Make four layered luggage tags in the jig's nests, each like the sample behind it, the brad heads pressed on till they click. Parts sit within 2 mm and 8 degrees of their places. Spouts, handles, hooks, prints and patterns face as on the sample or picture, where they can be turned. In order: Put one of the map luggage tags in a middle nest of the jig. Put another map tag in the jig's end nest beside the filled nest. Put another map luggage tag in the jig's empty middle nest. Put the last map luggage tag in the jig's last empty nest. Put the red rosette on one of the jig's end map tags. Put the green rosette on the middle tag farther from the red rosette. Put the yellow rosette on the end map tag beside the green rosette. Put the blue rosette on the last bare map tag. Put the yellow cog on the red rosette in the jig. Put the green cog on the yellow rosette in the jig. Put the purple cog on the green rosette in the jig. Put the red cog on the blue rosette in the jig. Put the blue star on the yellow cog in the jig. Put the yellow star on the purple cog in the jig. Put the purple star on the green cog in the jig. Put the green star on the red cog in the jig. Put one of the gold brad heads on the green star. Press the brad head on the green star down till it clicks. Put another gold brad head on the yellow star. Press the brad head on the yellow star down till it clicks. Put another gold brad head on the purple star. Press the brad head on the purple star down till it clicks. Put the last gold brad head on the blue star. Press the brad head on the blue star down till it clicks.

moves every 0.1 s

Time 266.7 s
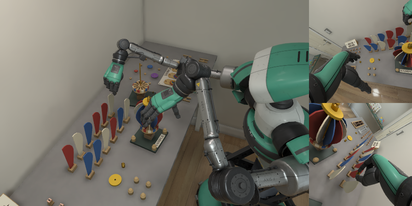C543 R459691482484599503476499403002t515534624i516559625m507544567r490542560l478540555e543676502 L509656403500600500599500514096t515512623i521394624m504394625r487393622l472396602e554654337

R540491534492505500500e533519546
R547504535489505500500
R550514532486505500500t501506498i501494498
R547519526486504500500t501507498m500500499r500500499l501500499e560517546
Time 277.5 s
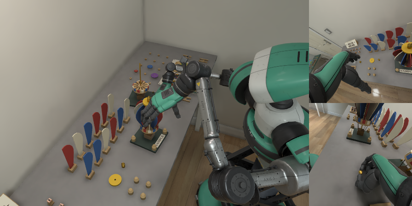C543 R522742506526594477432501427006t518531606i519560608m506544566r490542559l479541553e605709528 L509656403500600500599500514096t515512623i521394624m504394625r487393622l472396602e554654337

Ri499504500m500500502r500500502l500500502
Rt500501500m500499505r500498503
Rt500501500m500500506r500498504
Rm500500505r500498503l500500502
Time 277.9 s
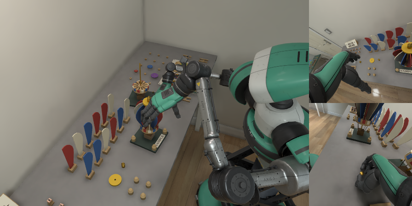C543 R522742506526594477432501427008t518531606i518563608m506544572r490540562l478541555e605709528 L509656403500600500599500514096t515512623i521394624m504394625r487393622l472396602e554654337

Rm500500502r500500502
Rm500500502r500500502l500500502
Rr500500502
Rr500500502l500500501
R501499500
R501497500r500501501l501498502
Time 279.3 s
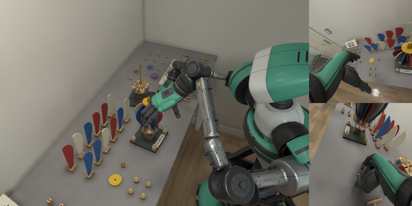C543 R522736506509599491424501435010t518529606i518564608m506544574r490540566l479539559e613711526 L509656403500600500599500514096t515512623i521394624m504394625r487393622l472396602e554654337

R501493499510506509500
R501496499508504506500
R500500499504502503500
R500503500
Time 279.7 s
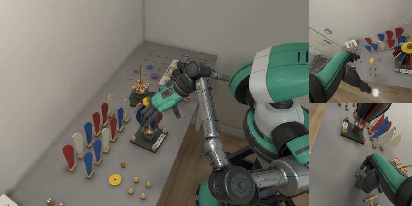C543 R522735506501600500421501439010t518529606i518564608m506544574r490540566l479539559e618712524 L509656403500600500599500514096t515512623i521394624m504394625r487393622l472396602e554654337

R500504500
hold
R500501500
hold
hold
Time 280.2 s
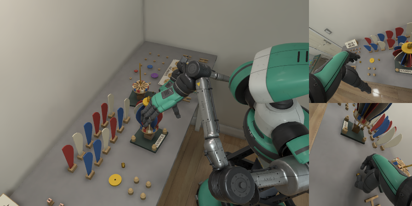C543 R522736506501600500421501439010t518529606i518564608m506544574r490540566l479539559e618712524 L509656403500600500599500514096t515512623i521394624m504394625r487393622l472396602e554654337

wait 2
R500501501
R499503503501500501500
R499505503
R499507502
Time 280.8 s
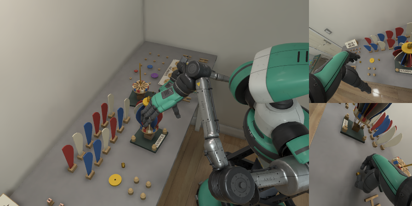C543 R521738507501600501421501439010t518529606i518564608m506544574r490540566l479539559e619712524 L509656403500600500599500514096t515512623i521394624m504394625r487393622l472396602e554654337

R499509501
R499510501
R500508501
R501506501t500503500i500497500
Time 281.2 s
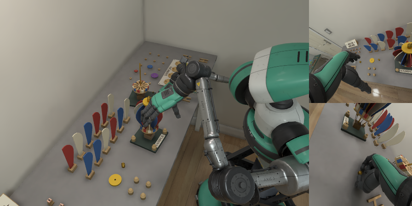C543 R521742508501600501421501439009t518529606i518564608m506544574r490540566l479539559e619713523 L509656403500600500599500514096t515512623i521394624m504394625r487393622l472396602e554654337

R501504500t500505500i501495500
Ri501495500
R500501500i501495500
Rt500502500i500495500
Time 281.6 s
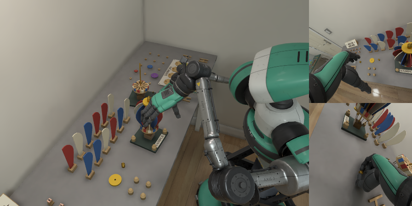C543 R521742508501600501421501439002t518534607i519559608m506544574r490540566l479539559e620713523 L509656403500600500599500514096t515512623i521394624m504394625r487393622l472396602e554654337

Rt500498499i500499499
R500500500t500501498i500498498m500500498r500500498l500500498
Rt500503498i500497498m500500497r500500497
Rt501504498i501496498m500500497r500500497l501500497
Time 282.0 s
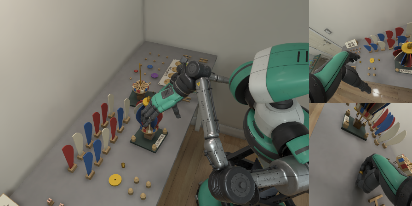C543 R521743508501600501421501439002t518534605i518558607m507544572r490540564l479539558e620713523 L509656403500600500599500514096t515512623i521394624m504394625r487393622l472396602e554654337

Rt501504499m500500497r500500497
Ri501495498m500500497r500500497l501501497
Rm500500497r500500497
R500499500m500500497r500500497l500500498
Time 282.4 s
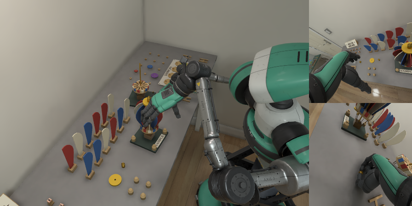C543 R521743508501600501421501439002t518534606i519557608m507544568r490540561l479540555e619713523 L509656403500600500599500514096t515512623i521394624m504394625r487393622l472396602e554654337

R500498500m500500497r500500497l500500498
R500496500
R500493500t500504498m500500497r500501498l500501498
R501488501
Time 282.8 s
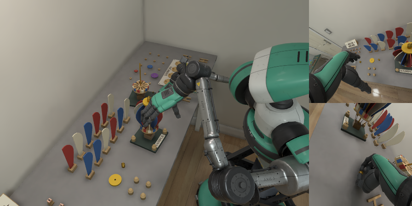C543 R521741508500600501421501439001t518534606i519557608m507544564r491541558l479540552e619713523 L509656403500600500599500514096t515512623i521394624m504394625r487393622l472396602e554654337

R503482503
R509476509500500499500m500501499r499501499l500501499
R518474518
R527476528
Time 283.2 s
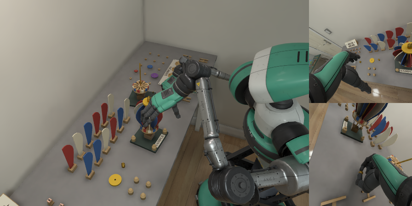C543 R526731513501600501421501439002t518534606i519557608m507545563r490541557l478541551e620712524 L509656403500600500599500514096t515512623i521394624m504394625r487393622l472396602e554654337

R533484534r500502499
R535490537501500499500
R536496538
R537498538
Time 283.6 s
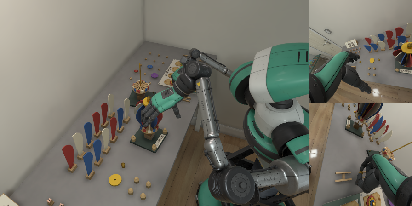C543 R541727527501600501421502439002t518534606i519557608m507545563r490543556l478542551e628712521 L509656403500600500599500514096t515512623i521394624m504394625r487393622l472396602e554654337

R537500538
R536502537
R535505536
R530509530501501499500
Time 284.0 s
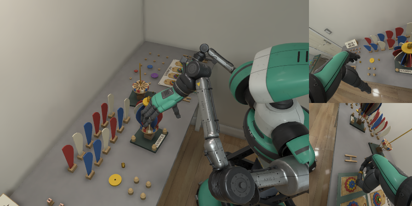C543 R555728541501600501421501439002t518534606i519557608m507545563r490543556l478542551e635712517 L509656403500600500599500514096t515512623i521394624m504394625r487393622l472396602e554654337

R521512521
R511513512
R504510505
R501507501
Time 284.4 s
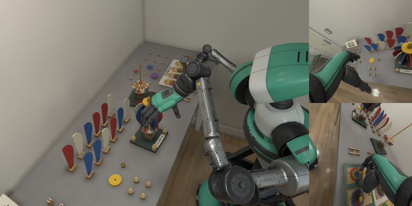C543 R560733546502600501420502440002t518534606i519557608m507545563r490543556l478542551e638713516 L509656403500600500599500514096t515512623i521394624m504394625r487393622l472396602e554654337

hold
R500501500
hold
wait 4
R501501499500500503500
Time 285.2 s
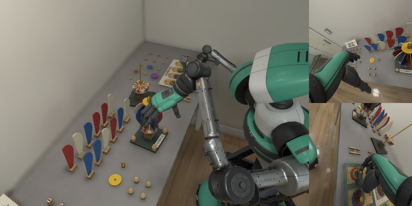C543 R560734546502600501420502440002t518534606i519557608m507545563r490543556l478542551e638713515 L509656403500600500599500514096t515512623i521394624m504394625r487393622l472396602e554654337

R501503499499500506500
R501504499499500506500t499503499i501495497
R501504500
R500503500
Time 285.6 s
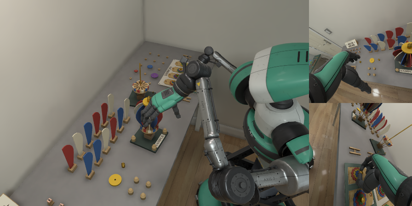C543 R560735545495600501420497439002t518534606i519557608m507545563r490543556l478542551e639715512 L509656403500600500599500514096t515512623i521394624m504394625r487393622l472396602e554654337

R500502500t500502499i501496498
R500502500t500501500i500499500
Rt500499500i500501500
Rt500498500
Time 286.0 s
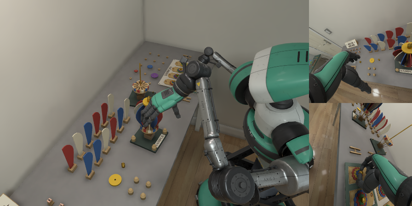C543 R560736545495600501421497439002t518534606i519558608m507545563r490543556l478542551e639715512 L509656403500600500599500514096t515512623i521394624m504394625r487393622l472396602e554654337

Rt500498500i499502500
Rt500497500i499503500
Rt500497500
Rt500499500i500503500m500499505r500499502l500499501
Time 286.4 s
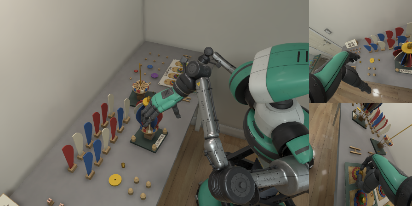C543 R560736545496600501421497439007t517531606i518561608m507545563r490543556l478542551e639715512 L509656403500600500599500514096t515512623i521394624m504394625r487393622l472396602e554654337

Rm500500506r500498506l500498505
Rm500500506r500499504l500499504
Rm500500506r500497504l501499506
Rr500498504
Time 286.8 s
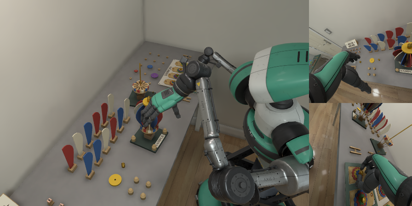C543 R560736545496600501420497439008t517530606i518563608m507544571r490541561l478540556e639715512 L509656403500600500599500514096t515512623i521394624m504394625r487393622l472396602e554654337

R500498500m500499503l501499504
R500495500l500500502
R500493500t500505501i500495500r500501502
R500493500500500499500
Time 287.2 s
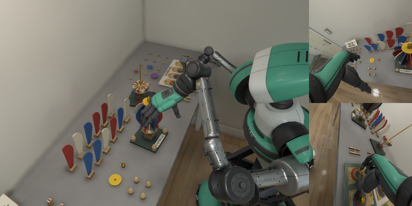C543 R560735545496600501420497440006t517532606i518562608m507543574r490540565l479539560e639715513 L509656403500600500599500514096t515512623i521394624m504394625r487393622l472396602e554654337

R500494500t500504500i500494500
R500496500500500498500i501494500
R499498501499500498500t500501500i501494500
R499499501499500498500t500502500i501495499
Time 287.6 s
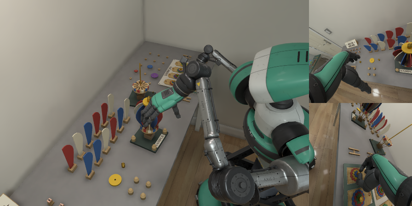C543 R560733545498600500420499440000t518536607i519554609m507543574r490540566l479539560e638714514 L509656403500600500599500514096t515512623i521394624m504394625r487393622l472396602e554654337

R500499501500500498500t500503500
R500499500500500498500t500503500
R500500500500500498500t500504500
R500502500t500505500
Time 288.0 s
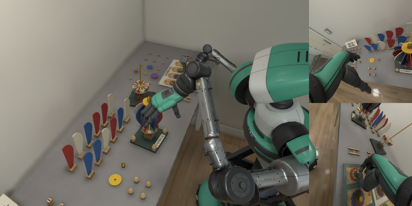C543 R559733546501600500420500440000t517539607i519552608m507543574r490540566l479539560e638713515 L509656403500600500599500514096t515512623i521394624m504394625r487393622l472396602e554654337

R500504500t500501499i500499500
R501506500t500502498i500497498m500500499r500500499l500500498
R501508501m500500497r500500497
R501510501t501504498i501495498l501500497
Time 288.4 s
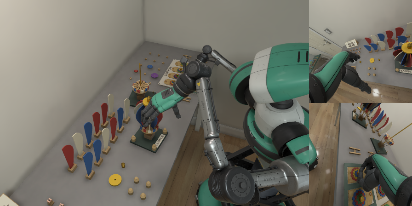C543 R560734546501600500420501440000t517540605i519551607m507543572r490540564l478539558e638713515 L509656403500600500599500514096t515512623i521394624m504394625r487393622l472396602e554654337

R501512501t501506498i501494498m500500497r500500497
R501514502i501494498m500500497r500500497l501501498
R500514502m500500497r500500497l501501498
R501515502m500500497r500500497l500500498
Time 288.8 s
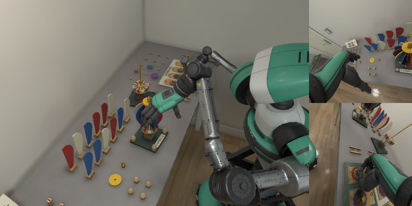C543 R560736546500600500420500439000t517540605i520551606m507543568r490540561l479540555e638714514 L510656402500600500599500514096t515512623i521394624m504394625r487393622l472396602e554654337

Rm500500497r500500497l500500498
R501515502t501506499m500500497l500500498
Rm500500497r500501498l500501498
Rm500501498
Rl500501499
R501513502m500501499r499501499l500501499
R500505501
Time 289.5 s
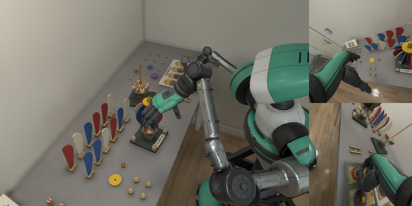C543 R560736546500600500420500439000t517540604i520551605m507544563r490541557l478541552e638714514 L510656402500600500599500514096t515512623i521394624m504394625r487393622l472396602e554655337

R500497500
R500493500t501502500i500499500m500500502r500500502l501499501
R500489500t501500500i500503500m499500504r500499504l501497503
R500481499t500492502i498511501m499498508r500499507l501498507
